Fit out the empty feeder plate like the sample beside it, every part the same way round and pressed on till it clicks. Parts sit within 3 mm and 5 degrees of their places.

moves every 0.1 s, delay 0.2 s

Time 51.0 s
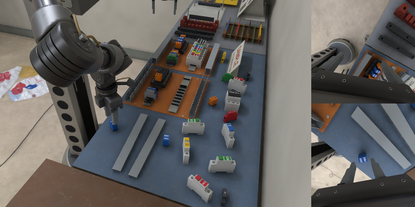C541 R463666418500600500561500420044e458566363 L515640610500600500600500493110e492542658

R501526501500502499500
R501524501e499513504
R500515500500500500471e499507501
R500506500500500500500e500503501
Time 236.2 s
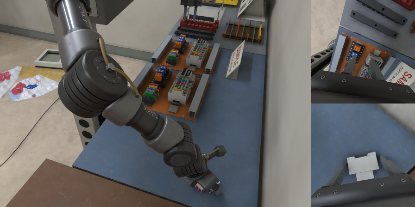C541 R544679363537588530563500422098e473573348 L550640589499600500599500484039e528545639

hold
hold
hold
hold
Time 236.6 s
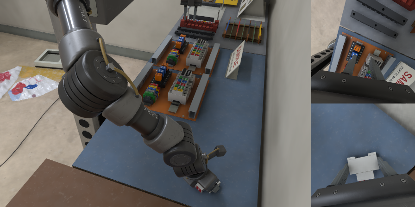C541 R544679364537588530563500422079e473573348 L550640589499600500599500484039e528545639

hold
R500496500
R500490500499500500500
R500480500497498500500
R500472501494495500500
R501469502488490499500
R501474503482485498500e504476495
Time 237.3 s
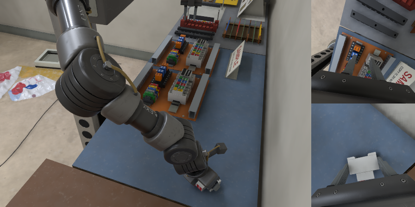C541 R544676364536589528563499423079e472570347 L550640589499600500599500484039e528545639

R501484504475478498500
R502493504469473498500
R502500505463469497500
R503501505460467496500
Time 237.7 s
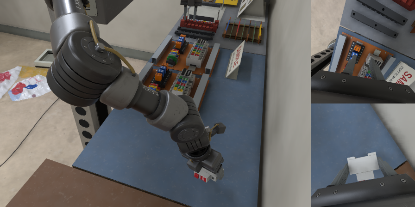C541 R544666364535592517574484434079e473561345 L550640589500600500599500484039e528545639

R503501505458465496500e523503510
R503500505458465496500e516511509
R503500504459466496500e511516509
R503500504461468496500e512515510
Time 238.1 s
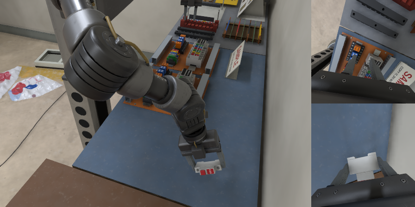C541 R545666366540590482591458494079e480561348 L550640589499600500599500484039e528545639

R502500503467473497500e520506512
R501500502473478497500
R503499501478482497500e516509512
R503501501479482498500e499526508
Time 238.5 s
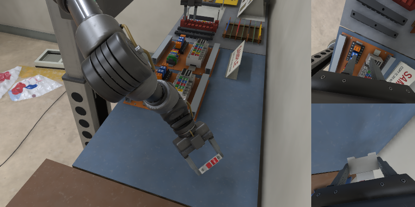C541 R546666368557572461578467553079e486565352 L550640589500600500599500484039e528545639

R502505501479482498500e487540507
R501508501479482497500e488545512
R501511501481484497500e493540515
R502513501486488497500e494533514
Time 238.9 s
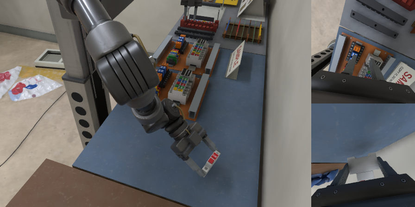C541 R547667369569558457561484578079e488573355 L550641589499600500599501484039e528545639

R503511502492493498500e494522509
R501507501e493513504
R500503500499499500500e496506501
hold
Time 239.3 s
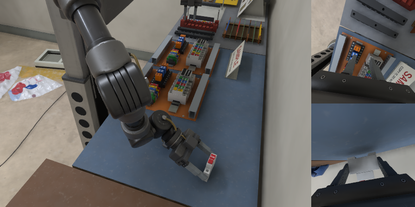C541 R548672369578548459547499588079e485586360 L550640589499600500599500484039e528545639

hold
hold
hold
R500502500
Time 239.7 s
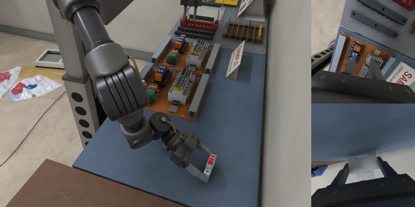C541 R548673369578547460546500589079e484587360 L549640589499600500599500484039e528545639

R500505500e495506501
R499506500e492508501
R499504500e492507501
R500501500e493505500
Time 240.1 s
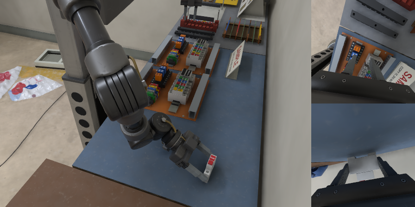C541 R548673369578547460546500589079e484588360 L550640589499600500599500484039e528545639

R500501500500500500519e494504500
Re496503500
hold
hold
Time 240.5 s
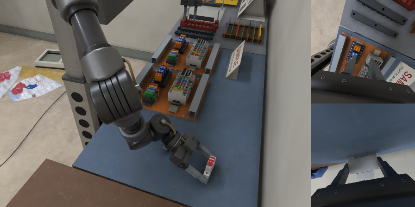C541 R548675369578547460546500589079e481590360 L550640589499600500599500484039e528545639

hold
hold
hold
R500497500
R500494500501500502500e494495493
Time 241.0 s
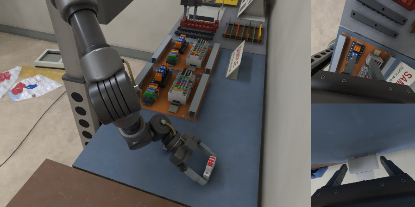C541 R548675369578547459546500589098e480591360 L550640589499600500599500484039e528545639

R500487500503500506500e486483483
R500481500506500511500e479472475
R501478500508500514500e477466473
R501481500508500515500
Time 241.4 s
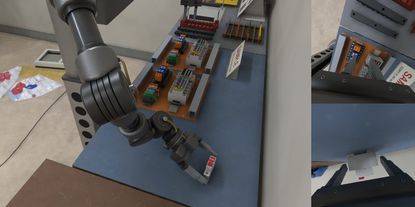C541 R548672369576552461546500589098e478588357 L550640589499600500599500484039e528545639

R501483500508500515500
R500485500509499516500
R500487500510500518500
R498490499510500519500
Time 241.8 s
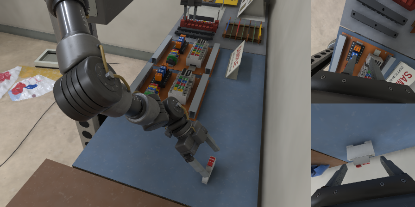C541 R548664370564570467546500589098e471576349 L550640589499600500599500484039e528545639

R499490499510500520500
R498492499511500522500
R499493500514501528500
R498496501515501530463
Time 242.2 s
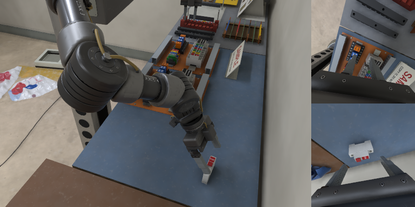C541 R548660370545587478545500589098e474568347 L550640589500600500599500484039e528545639

R498497501514501527500
R498500501511500521500
R499500501507500514500
R499500501504500508500
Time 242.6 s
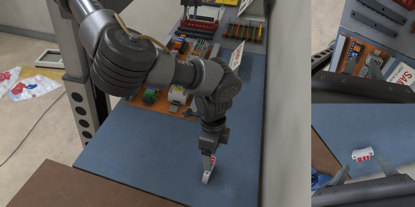C541 R547658370510599495546500589078e488562352 L550641589499600500599500484039e528545639

hold
hold
hold
R500504500
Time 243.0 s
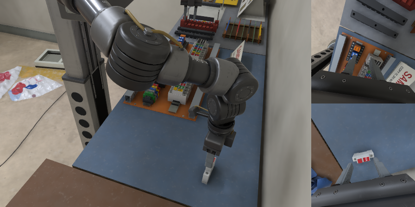C541 R547658370500600500546500589061e494562355 L550640589499600500599500484039e528545639

R500509500
R499519500500501501500
R499525500
R499523500
R500515500500500500471
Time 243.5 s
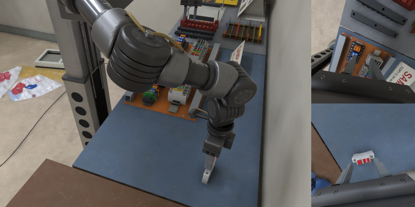C541 R546662370500600500546500589061e495564356 L550640589499600500599500484039e528545639

R500507500
hold
hold
R500498500
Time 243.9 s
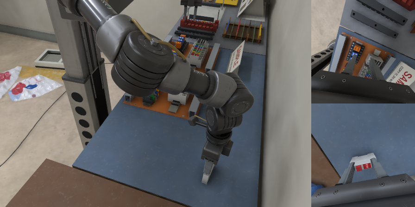C541 R546669370499600500546500589045e496568359 L550640589499600500599500484039e528545639

R500488501e498490496
R499474504500502499500e497482492
R497455512500506500500
R495444523500511500500
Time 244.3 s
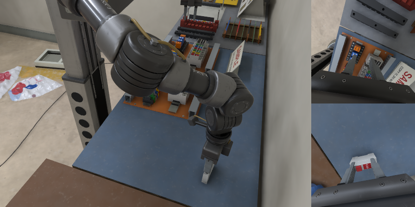C541 R546667370499600500546500589044e496567358 L550640589499600500599500484039e528545639

R492449537500518500500e503467495
R488463551500524500500e513468503
R484480565500531501500e522478512
R482492576501536501500e530489521
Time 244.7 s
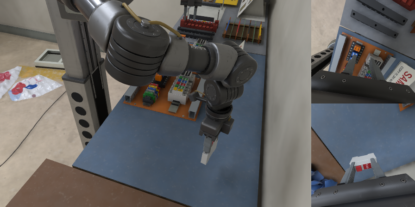C541 R545651376501600500555500583044e494556354 L550640588499600500599500484039e528545639

R480499582501539501500e538498531
R480500584501541500500e545497541
R480500585501541500500e549495550
R480500583501541500500e550494560
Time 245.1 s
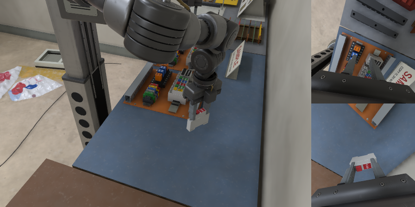C541 R538644405500600500588500547044e505550361 L550640589499600500599500484039e528545639

R482499575500537501500e544499562
R483499566500532501500e535504557
R487502551501525501500e526499551
R491505537501519500500e518498539
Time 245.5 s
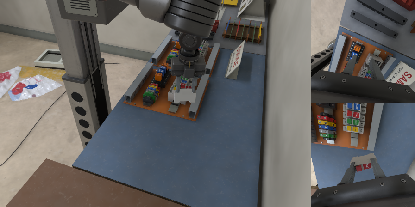C541 R530644437500600500600500495044e523549383 L550640589500600500599500484039e528545639

R494509522500512500500e511502525
R497510511500507500500
R499508504
R500504501
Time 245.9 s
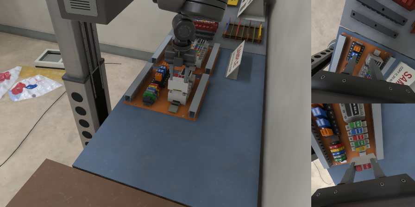C541 R526646454500600500595500468044e531549400 L550640589500600500599500484039e528545639

hold
hold
hold
R499504501
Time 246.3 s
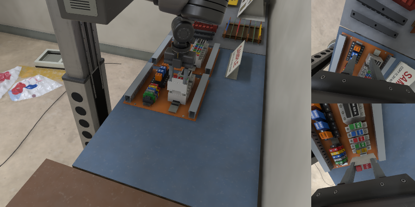C541 R525648455500600500594500466044e532551401 L550640589499600500599500484039e528545639

R499508501
R499512501
R500515500
R499523500
R499530500
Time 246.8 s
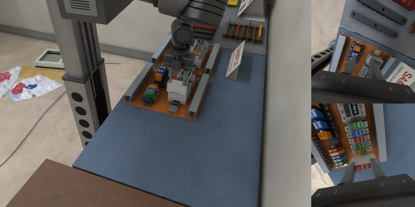C541 R525651455500600500594500466044e531554402 L550640589499600500599500484039e528545639

R499528500
R500520500
R500513499
R500510500
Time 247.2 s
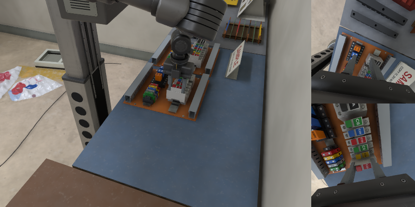C541 R525661455499600500594500466044e530563402 L550640589499600500599500484039e528545639

R500508500
R500508500
R500509500
R500510500
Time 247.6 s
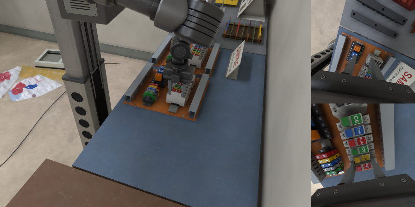C541 R525666455500600500594500466044e529566402 L550640589499600500599500484039e528545639

R500512500
R500514500
R500514500
R500513500
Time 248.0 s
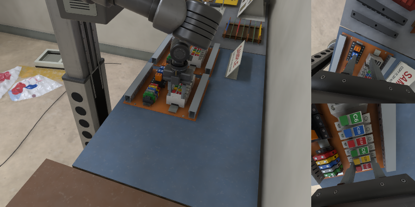C541 R525667455500600499594500466044e529568403 L549640589500600500599500484039e528545639

R500506500e500502500
R500499500e501497500
R500498500e501497500
R500497500500500500500e501497501
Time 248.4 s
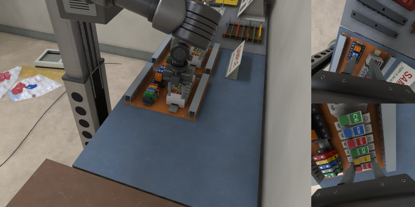C541 R525667455500600500594500466044e529568403 L549641589500600500599500484039e528545639

hold
hold
hold
R500500500
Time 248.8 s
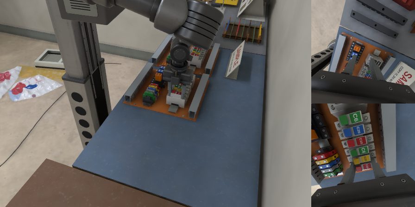C541 R525667455500600500594500466044e529567403 L550640589499600500599500484039e528545639

hold
hold
hold
R500500500500500500512
hold
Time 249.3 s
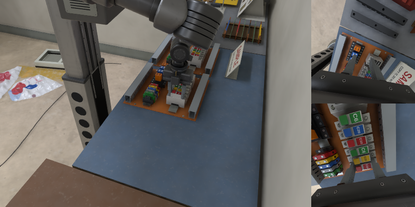C541 R525667455500600500594500466044e529567402 L550640589500600500599500484039e528545639

hold
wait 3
R499499500
R499497500
R500489500
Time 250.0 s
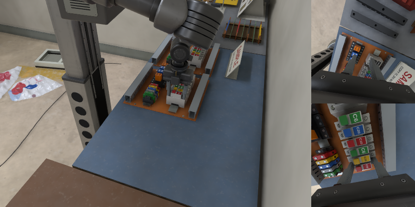C541 R525667455500600500594500466056e529567403 L550640589499600500599500484039e528545639

R500474500
R500458500500500500524
R500444500
R500438500e506449498
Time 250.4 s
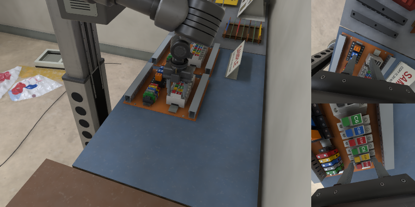C541 R525665455500600500594500466056e530564402 L550640589499600500599500484039e528545639

R500436500e504443498 Le500501500
R500444500e501441502
R500460500e500449503
R499478500
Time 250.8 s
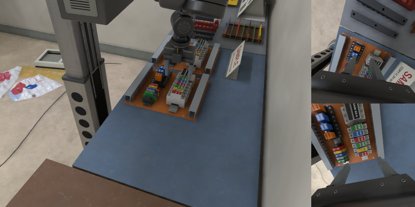C541 R525640455500600500594500466080e532545401 L550640589499600500599500484039e528545639

R500489500
R500497499
R501498499
hold
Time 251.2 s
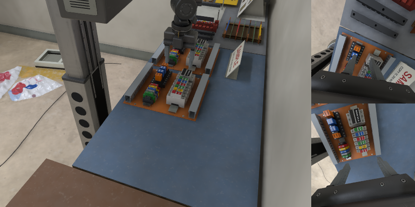C541 R525628455500600500594500466080e532531402 L549640589499600500599500484039e529544639

hold
hold
hold
hold
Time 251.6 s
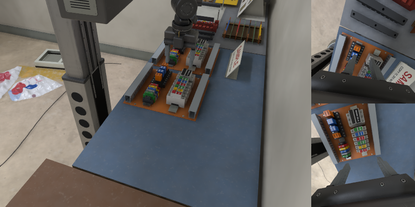C541 R525628455500600500594500466080e532531402 L550640589499600500599500484039e529544639

hold
hold
hold
hold
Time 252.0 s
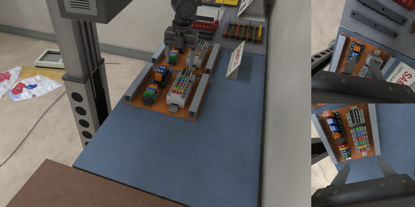C541 R525628455500600500594500466080e532531402 L550640589499600500599500484039e528544639

hold
hold
hold
hold
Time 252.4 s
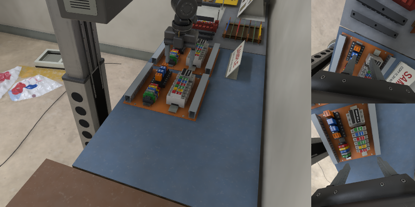C541 R525628455500600500594500466080e532531402 L550640589499600500599500484039e528544639

done
